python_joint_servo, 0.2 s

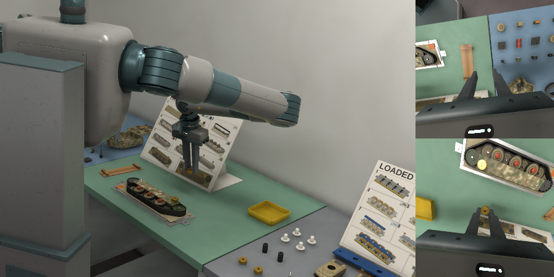R joints 67 45 -93 123 -125 85 -79, 504 -209 918, 16 -6 -98, 34 94 0, 23. L joints 89 29 -115 88 -91 64 -149, 646 173 927, 0 0 -100, 48 88 0, 44. Torso joints 845. Base. Camera -1113 -695 1658, 91 24 -35, 29 -95 8
right.servo_j([1.162, 0.777, -1.619, 2.144, -2.177, 1.483, -1.379])
right.gripper.move(0.023)
left.servo_j([1.546, 0.500, -2.013, 1.537, -1.585, 1.111, -2.597])
left.gripper.move(0.044)
torso.move(0.845)
base.move(0.000, 0.000, 0.000)

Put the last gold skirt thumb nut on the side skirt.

right.servo_j([1.151, 0.608, -1.615, 2.126, -2.184, 1.565, -1.254])
right.gripper.move(0.000)
left.servo_j([1.546, 0.501, -2.013, 1.538, -1.585, 1.110, -2.597])
